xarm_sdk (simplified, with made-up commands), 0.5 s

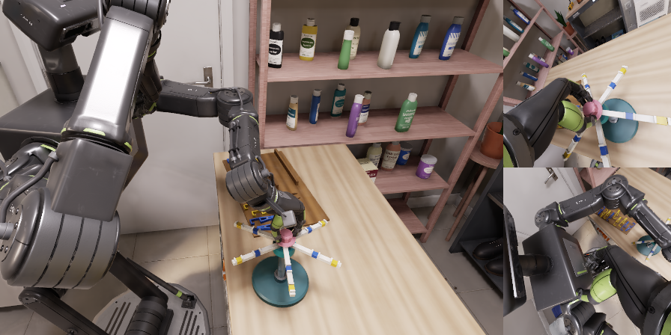R 171 -93 528, -82 1 -57, 42 68 -60, 49, tips 15 15 124, 21 79 125, 4 79 125, -12 80 122, -27 82 110. L 510 -71 190, 0 0 -100, -72 -70 0, 26, tips 16 -26 124, 24 -68 125, 6 -67 126, -10 -41 64, -21 -40 58. Base. Camera 487 -596 759, -9 80 -59, 99 13 2
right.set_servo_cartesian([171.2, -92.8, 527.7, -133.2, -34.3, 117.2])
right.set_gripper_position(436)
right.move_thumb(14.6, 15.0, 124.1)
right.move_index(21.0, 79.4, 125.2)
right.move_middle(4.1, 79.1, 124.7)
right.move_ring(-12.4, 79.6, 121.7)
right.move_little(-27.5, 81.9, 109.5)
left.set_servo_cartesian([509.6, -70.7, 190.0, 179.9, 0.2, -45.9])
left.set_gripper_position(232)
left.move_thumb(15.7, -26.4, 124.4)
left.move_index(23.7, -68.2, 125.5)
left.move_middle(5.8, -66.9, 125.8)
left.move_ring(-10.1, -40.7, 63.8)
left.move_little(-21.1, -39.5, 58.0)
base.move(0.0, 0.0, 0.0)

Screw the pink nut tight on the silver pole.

right.set_servo_cartesian([171.7, -91.8, 527.9, -133.2, -34.3, 117.2])
right.set_gripper_position(439)
right.move_thumb(14.6, 14.7, 124.1)
right.move_index(21.0, 79.6, 125.0)
right.move_middle(4.0, 79.2, 124.8)
right.move_ring(-12.5, 79.4, 121.7)
right.move_little(-27.3, 81.8, 109.7)
left.set_servo_cartesian([510.8, -70.6, 190.4, 180.0, 0.0, -106.8])
left.set_gripper_position(96)
left.move_thumb(15.7, -42.6, 119.9)
left.move_index(22.6, -59.8, 123.2)
left.move_middle(5.8, -59.4, 122.9)
left.move_ring(-10.0, -40.7, 59.5)
left.move_little(-20.9, -39.6, 54.2)
base.move(0.1, 0.0, 0.0)
